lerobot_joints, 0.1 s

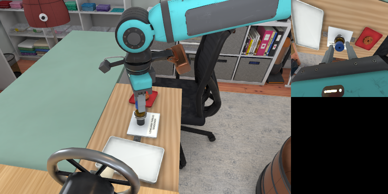R joints -28 28 75 0 77 163, 825 409 847, 0 0 -100, 71 -70 0, 38. Camera 586 770 1242, 39 -65 -65, -87 -50 -2
{"j1.pos": -28.1, "j2.pos": 27.9, "j3.pos": 74.6, "j4.pos": 0.0, "j5.pos": 77.4, "j6.pos": 162.7, "grip.pos": 34}

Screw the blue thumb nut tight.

{"j1.pos": -28.2, "j2.pos": 27.9, "j3.pos": 74.6, "j4.pos": -0.1, "j5.pos": 77.5, "j6.pos": 132.8, "grip.pos": 34}
